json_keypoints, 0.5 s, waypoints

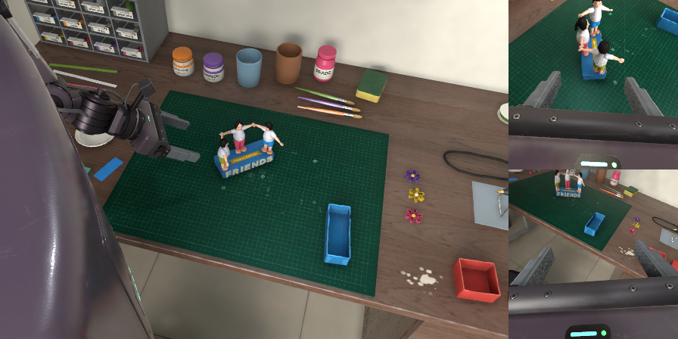R 402 -217 222, 34 87 -36, 93 -25 27, 110. L 351 393 123, 77 -17 -61, -21 -98 0, 86. Camera 140 -203 813, 33 52 -78, 86 -51 3
{"right": {"points": [361.2, -321.1, 264.9, 341.4, -200.4, 204.2, 462.3, -233.0, 239.3]}, "left": {"points": [258.4, 413.1, 196.9, 339.8, 341.3, 123.3, 362.1, 444.9, 123.2]}}

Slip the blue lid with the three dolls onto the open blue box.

{"right": {"points": [361.1, -324.4, 265.2, 341.5, -203.8, 204.6, 462.3, -236.4, 239.8]}, "left": {"points": [259.8, 412.5, 196.2, 340.9, 341.1, 121.9, 363.0, 444.8, 121.9]}}
